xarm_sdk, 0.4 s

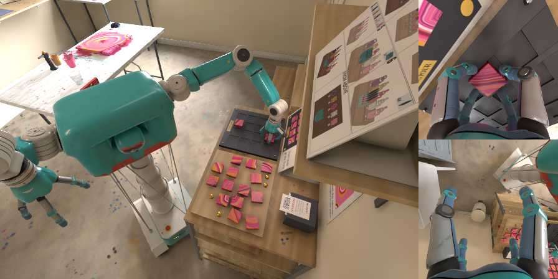R 343 -242 1268, 0 1 -100, 0 100 1, 126, tips 0 -73 123, 72 0 123, 0 72 123, -72 0 123. L 313 646 882, 0 1 -100, 59 -81 -1, 55, tips 0 34 123, 34 0 123, 0 -34 123, -33 0 123. Base. Camera 775 -26 1781, -55 33 -76, 56 83 -4
right.set_servo_cartesian([342.6, -241.9, 1267.8, 179.5, -0.3, 180.0])
right.set_gripper_position(850)
right.move_thumb(0.0, -72.6, 123.2)
right.move_index(72.4, 0.0, 123.3)
right.move_middle(0.0, 72.4, 123.3)
right.move_ring(-72.4, 0.0, 123.3)
left.set_servo_cartesian([313.4, 646.4, 882.0, -179.7, 0.0, 36.0])
left.set_gripper_position(369)
left.move_thumb(0.0, 34.1, 123.3)
left.move_index(33.6, 0.0, 122.7)
left.move_middle(0.0, -34.0, 123.0)
left.move_ring(-33.5, 0.0, 122.6)
base.move(0.0, 0.0, 0.0)

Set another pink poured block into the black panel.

right.set_servo_cartesian([342.5, -242.0, 1267.8, 179.5, -0.3, 180.0])
left.set_servo_cartesian([318.4, 638.3, 904.1, -179.6, 0.0, 36.5])
left.set_gripper_position(370)
left.move_thumb(0.0, 34.2, 123.3)
left.move_index(33.7, 0.0, 122.6)
left.move_middle(0.0, -33.7, 123.0)
left.move_ring(-33.0, 0.0, 122.5)
